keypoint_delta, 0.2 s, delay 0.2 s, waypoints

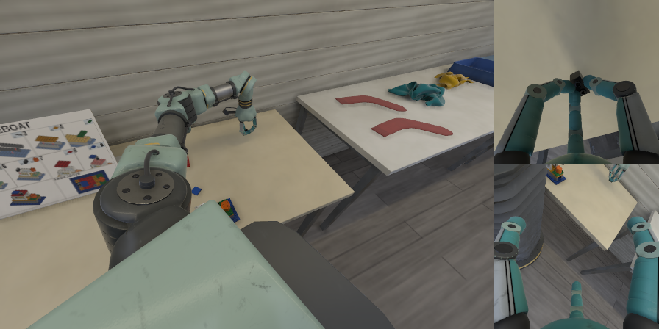R 394 299 21, -58 56 59, 73 2 69, 142, tips 0 -82 147, 71 41 147, -71 41 147. L -6 509 663, 1 100 7, -52 -5 85, 9, tips 0 19 146, 6 -7 143, -6 -7 143. Base. Camera 574, 0 75 66, 100 0 0

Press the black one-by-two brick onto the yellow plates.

R501500500499501501499501501 L529486446516498509500500521t500475486i496519492m503519492 B500500500
